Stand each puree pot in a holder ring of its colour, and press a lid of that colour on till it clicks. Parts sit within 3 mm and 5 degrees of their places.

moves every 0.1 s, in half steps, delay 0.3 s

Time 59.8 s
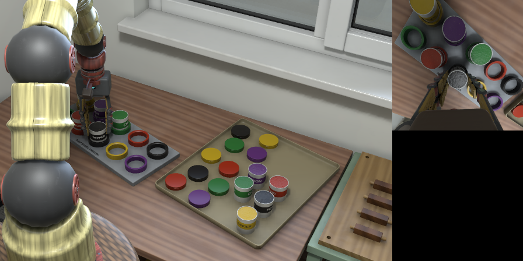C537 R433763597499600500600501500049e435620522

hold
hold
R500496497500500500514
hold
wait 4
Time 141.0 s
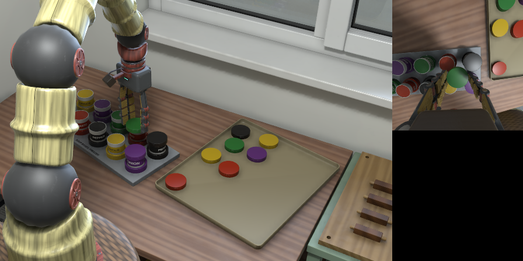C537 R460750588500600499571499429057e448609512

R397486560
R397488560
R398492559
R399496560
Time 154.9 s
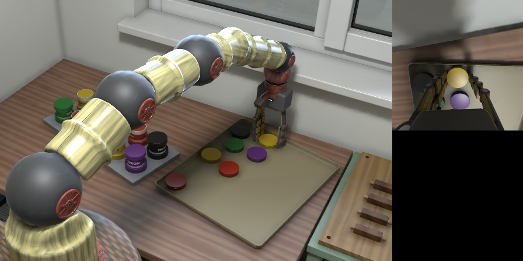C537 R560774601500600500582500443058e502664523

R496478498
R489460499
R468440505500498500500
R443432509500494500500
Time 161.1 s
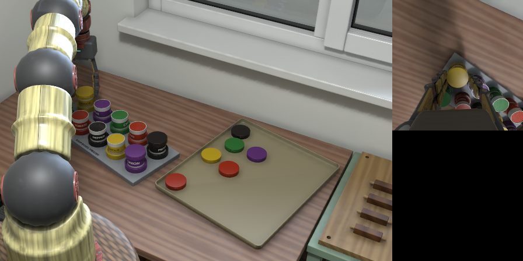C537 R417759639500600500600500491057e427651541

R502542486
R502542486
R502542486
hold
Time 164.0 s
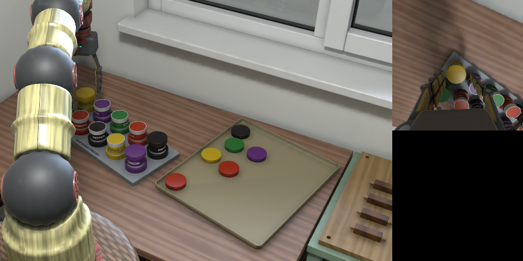C537 R419754638499600499600501491068e428646540

R610502458500498500500
R609506456
R610508458499498498500
R610508458500496497500
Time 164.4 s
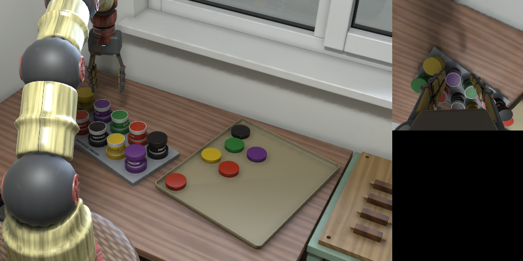C537 R440750631499600500600501492068e439636535

R611510457
R611510457500498500500
R611510457500498500500
R610510458
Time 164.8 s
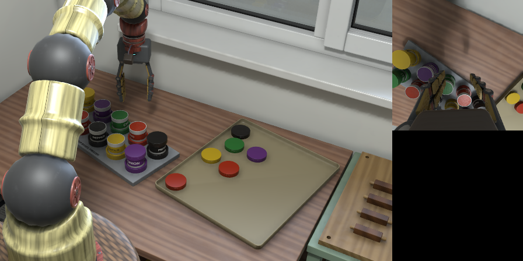C537 R462753623499600500600501494068e450631531

R608508459
R609508456499498498500
R609510456499496498500
R610514458
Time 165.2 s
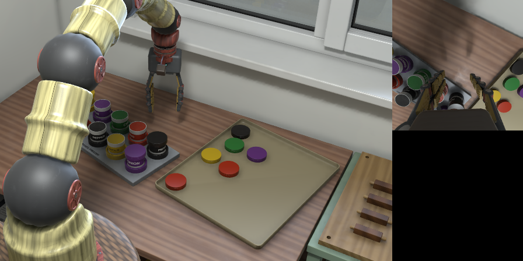C537 R484755614499600500600501496068e462630528

R610516458502498499500
R608518459502498499500
R604520460
R592524465499498498500
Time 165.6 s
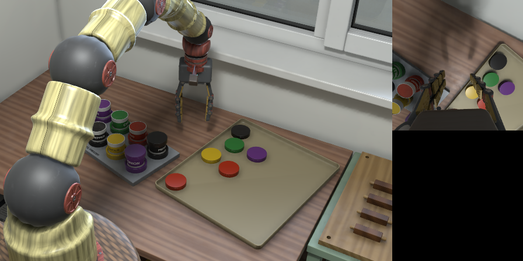C537 R506758606499600499600501498068e473631524

R573528470
R551528480
R527526486502500499500
R512518493
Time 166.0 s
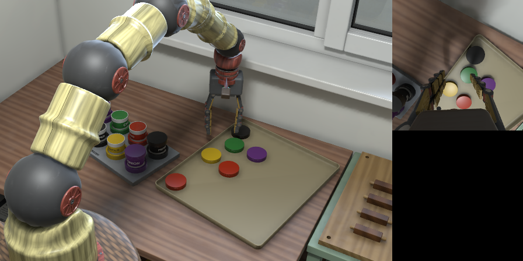C537 R527763598499600500600501499068e485636521

R502508496
hold
hold
hold
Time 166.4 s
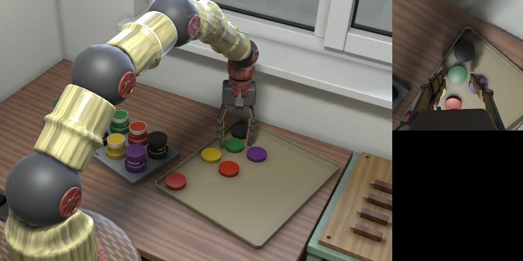C537 R534769596499600500600501500068e489640521

hold
hold
R499498498
hold
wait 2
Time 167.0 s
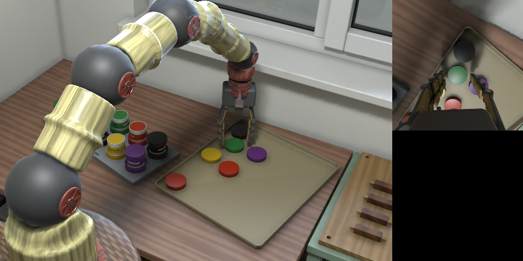C537 R534770596500600500600500500068e489641521

R499502498
R499508498
R499514496
R499516496
R499514496
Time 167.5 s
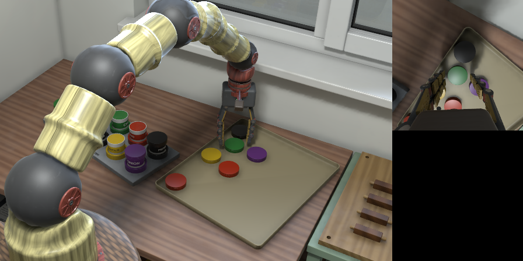C537 R534770596500600500600500500068e489641521

R500508497
hold
hold
hold
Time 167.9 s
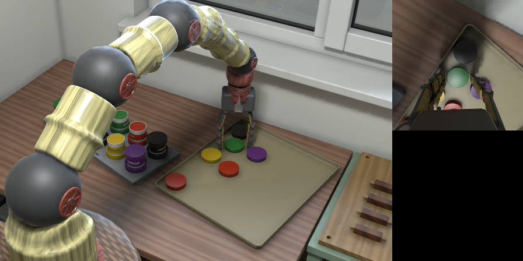C537 R534774596500600500600500500068e489643522

R499496498500500500480
hold
hold
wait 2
R499496496
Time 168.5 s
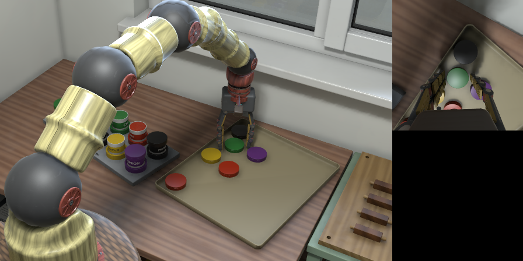C537 R534774596500600500600500500068e490644522

hold
hold
R500496497
hold
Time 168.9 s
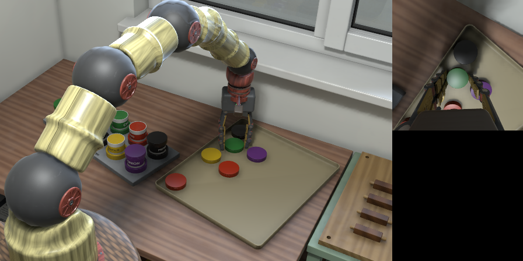C537 R534774596500600500600500500058e490644522

hold
hold
R497486497
R496470498
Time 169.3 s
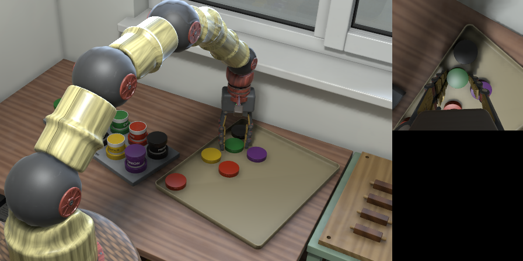C537 R534774596500600500600500500057e490644522

R483448501
R464432503
R438426506
R416434511
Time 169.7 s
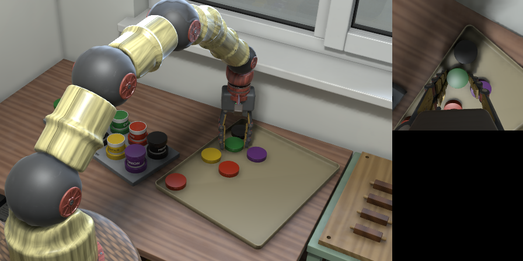C537 R533772596500600500600500500057e489642522

R400448513
R392462515
R390470516
R389476515
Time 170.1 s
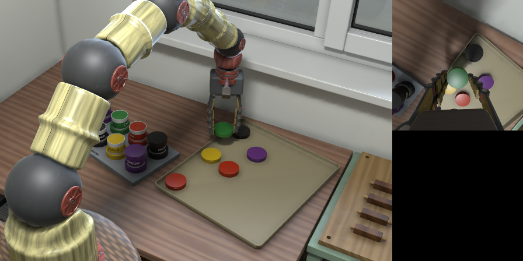C537 R523759598500600500600500500057e482631520

R390480516
R389484515
R387486516
R386486514
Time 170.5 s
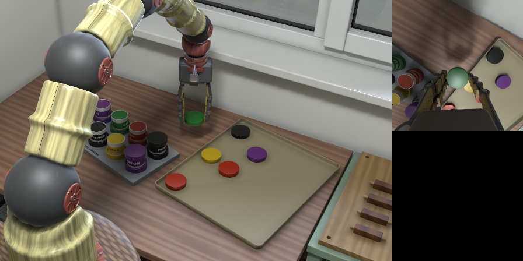C537 R501754602500600500600500500057e470624521

R387488516
R387490516
R393496514
R403500514
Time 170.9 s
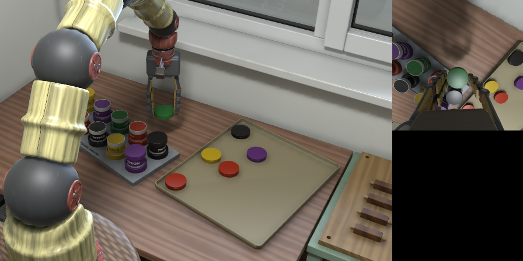C537 R478751606500600500600500500057e458621522

R421506510
R438512506
R460516504
R480516501
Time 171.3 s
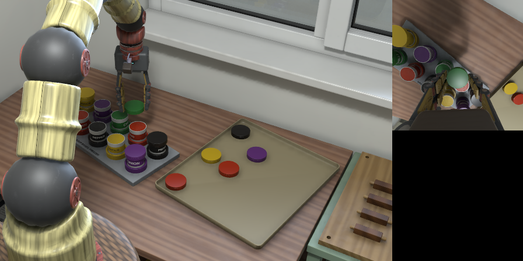C537 R457751610500600500600500500057e447621524

R493512498
R499508496
R499502496
hold
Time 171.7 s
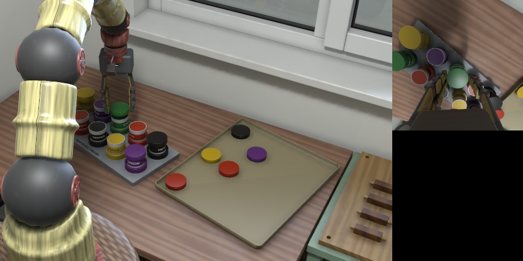C537 R447755612500600500600500499057e442624526

hold
R500496497
hold
hold
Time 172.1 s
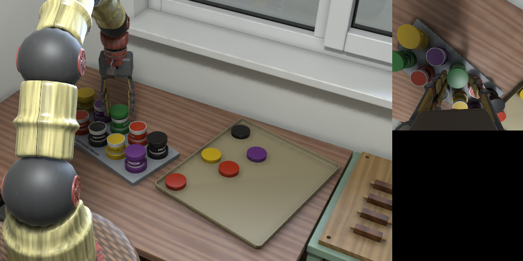C537 R447756611499600500600501500057e442624527

R500500497
R502504499
R500508497
R500506497
R500504497
R500502497
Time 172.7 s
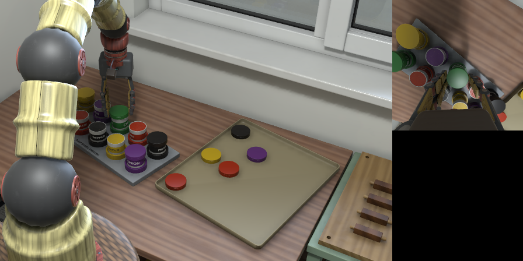C537 R447757612499600500600501500057e442625527

hold
hold
hold
R500502497
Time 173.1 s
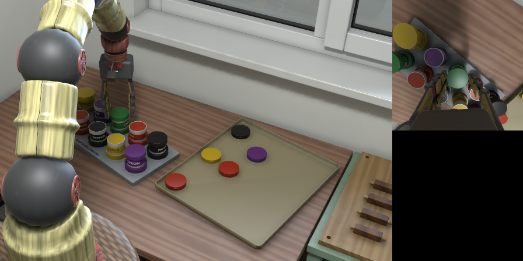C537 R447759612499600500600501500057e443626527

R499510496
R499520493
R500526490
R498536488
R500542487
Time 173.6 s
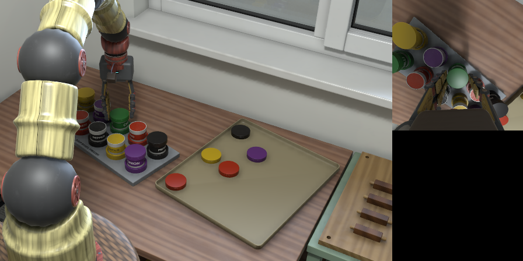C537 R447760612499600500600501500057e443627528

R500544487
hold
hold
R500520490
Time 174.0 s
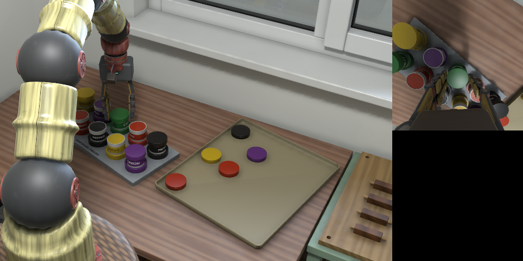C537 R447760612499600501600501500057e443628528

R498502494
R499498496
R499496496
hold
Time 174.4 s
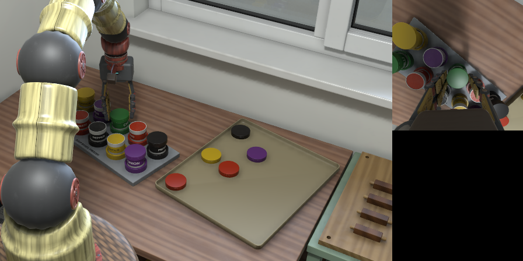C537 R447760612499600500600501500057e443628529

hold
R501494494
hold
hold
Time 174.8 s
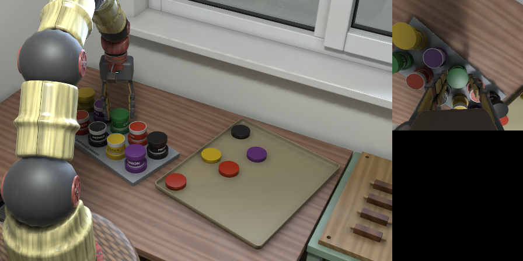C537 R447760612500600500600500500057e443627528

hold
R499494496500500500511
hold
hold
hold
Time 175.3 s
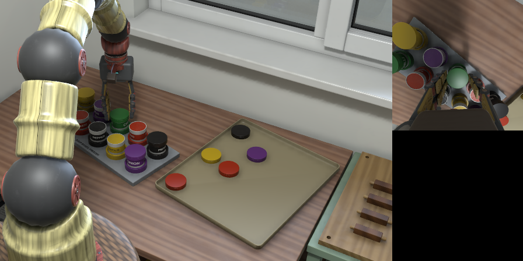C537 R447760612499600500600501500057e443627528

R500494497
hold
R500490497
R500474497
R513460494
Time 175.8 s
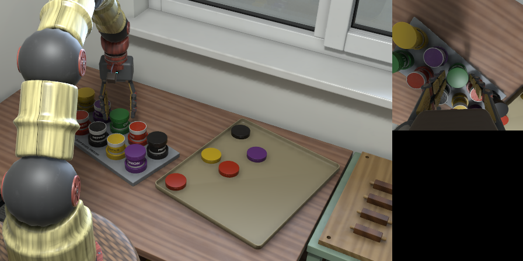C537 R447760612499600500600501500066e443626528

R546454487
R581464476
R606478472
R617494470
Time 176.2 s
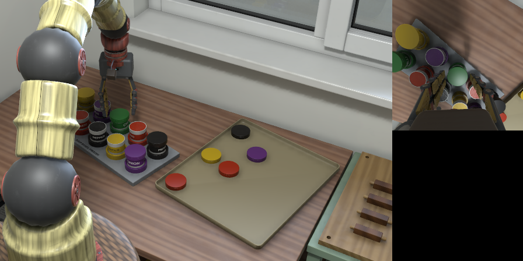C537 R448756612499600500600501500068e443624526

R619504469
R617506470
R616508469
R616510469
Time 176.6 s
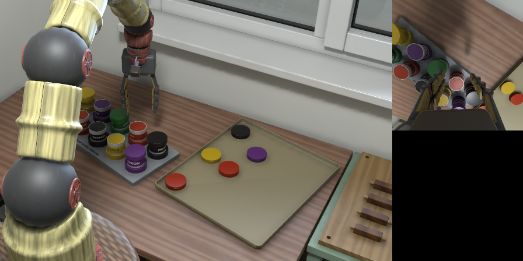C537 R467752606499600500600501500068e453620523

R617512467
R617510470
R617510470
R617510470
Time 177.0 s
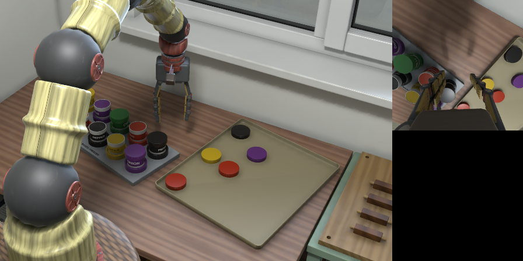C537 R490754601499600500600501500068e465622520

R617514467
R616514469
R614518470
R610522471
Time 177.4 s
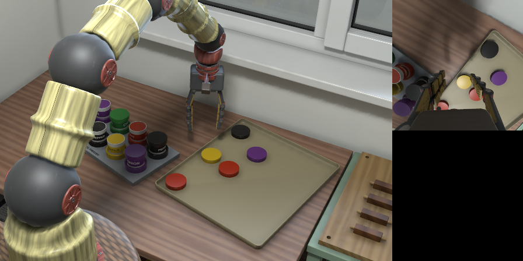C537 R511757596499600500600501500068e477626518

R600526474
R579528477
R553530483
R530526489
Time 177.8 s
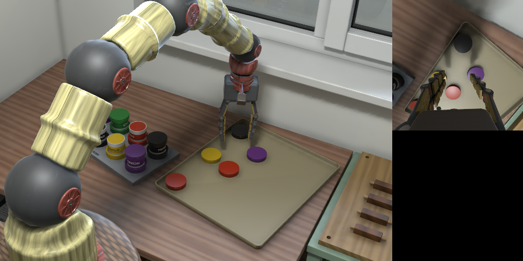C537 R537761589499600500600501500068e490633516

R512518496
R503510497
hold
hold
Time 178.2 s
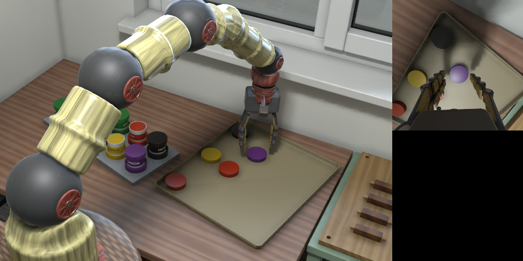C537 R549767586499600500600501500068e497640515

hold
R499502498
R499510498
R500516497
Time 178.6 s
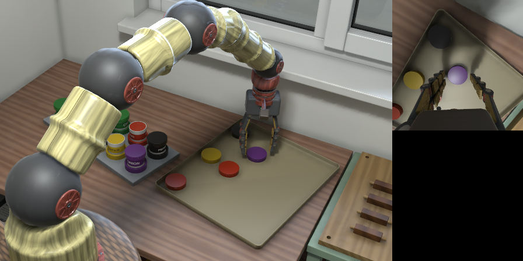C537 R550770586500600500600500500068e498641515

R500516497
R500510497
R500506497
hold
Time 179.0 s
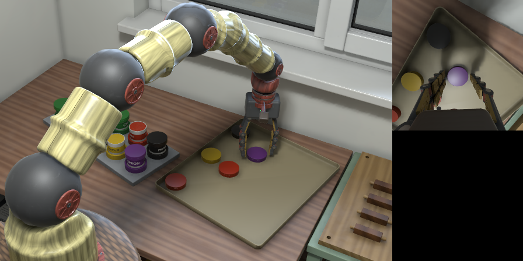C537 R550772586500600500600500500068e498643516

hold
hold
R497496497500500500480
hold
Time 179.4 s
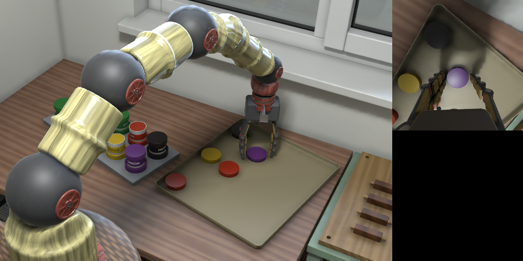C537 R550774586500600500600500500068e498644516

hold
R500496497
hold
hold
hold
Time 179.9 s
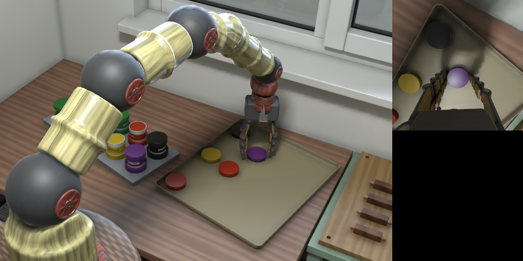C537 R550774586500600500600500500062e498644516

hold
R499494498
R492480499
R480464503
